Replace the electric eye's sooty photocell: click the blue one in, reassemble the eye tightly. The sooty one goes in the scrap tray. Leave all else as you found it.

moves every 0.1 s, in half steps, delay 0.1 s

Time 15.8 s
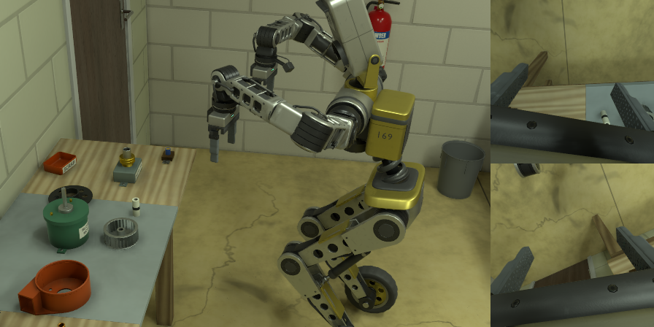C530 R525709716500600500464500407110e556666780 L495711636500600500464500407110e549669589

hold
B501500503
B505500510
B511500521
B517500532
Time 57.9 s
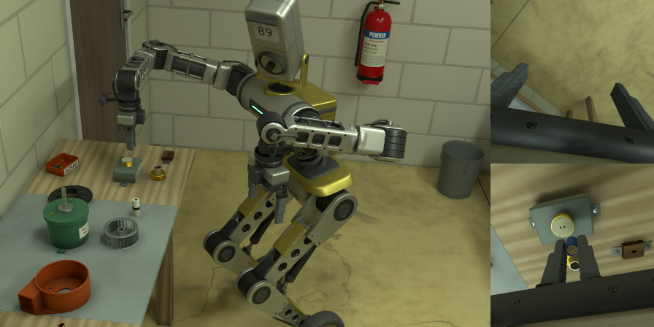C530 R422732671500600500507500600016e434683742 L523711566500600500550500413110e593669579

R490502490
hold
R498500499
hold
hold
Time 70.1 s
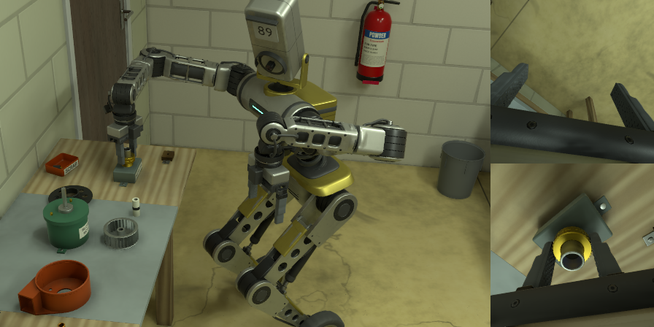C530 R421741670500600500566500575045e433688741 L523711566500600500550500413110e593669579

R500500500500608500500
R500500500500608500500e501492498
R500500500500608500500
R500500500500608500500
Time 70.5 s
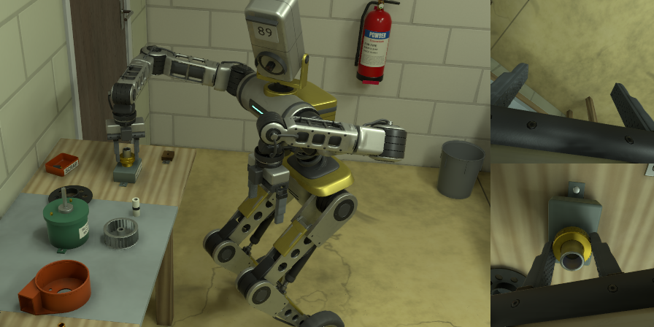C530 R421741670500600500600500494045e433687741 L523711566500600500550500413110e593669579

R500500500500608500500e501490498
R500500500500608500500
R501500498500608500500
R501500498500606500500e502490497
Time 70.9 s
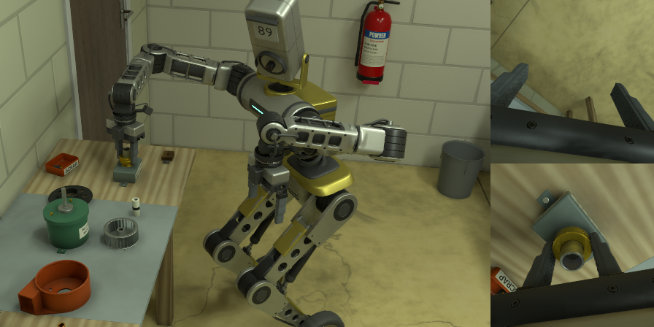C530 R421741670500600500573500431045e433685742 L523711566500600500550500413110e593669579

R501500498500606500500
R500500500500608500500
R500500500501608498500e502488497
R501500498501608498500
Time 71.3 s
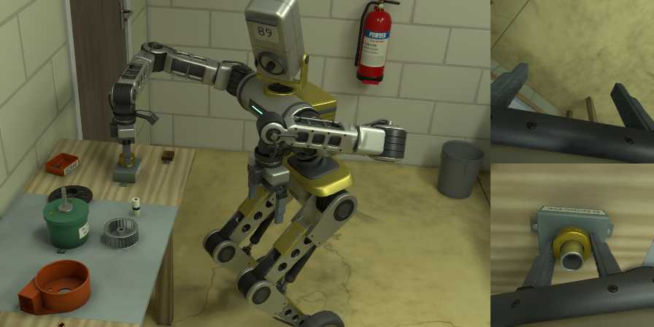C530 R421741670500600500492500400045e434683741 L523711566500600500550500413110e593669579

R501500498500608500500
R501500498500608500500
R501500498500608500500e502488497
R501500498500608500500
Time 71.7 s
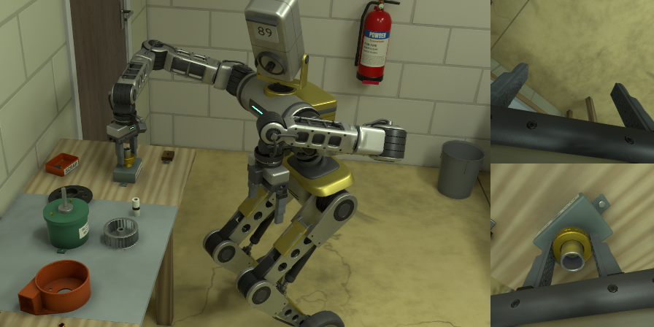C530 R421741670500600500429500430045e434681741 L523711566500600500550500413110e593669579

R501500498501598498500
R501500498501584498500e502492497
R501500498500558500500
R501500498500526500500
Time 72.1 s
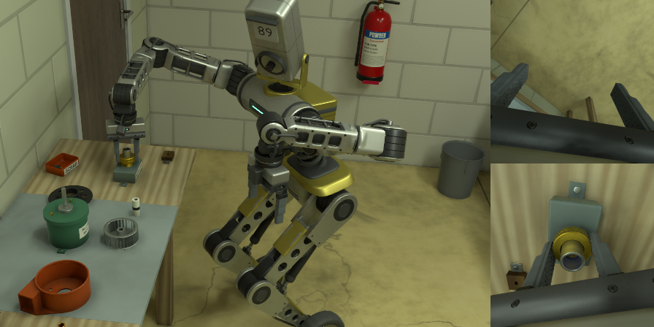C530 R421741670500600500401500485045e435679741 L523711566500600500550500413110e593669579

hold
hold
R501500498500500500516
hold
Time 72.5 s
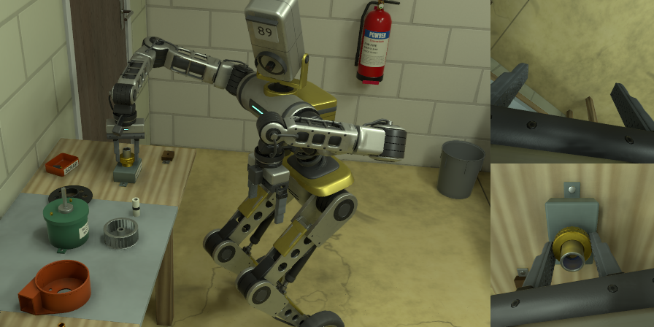C530 R422741670500600500401500486061e435679741 L523711566500600500550500413110e593669579

R500500500
hold
R499500502501494498500
R500500500500470500500
R500500500500442500500
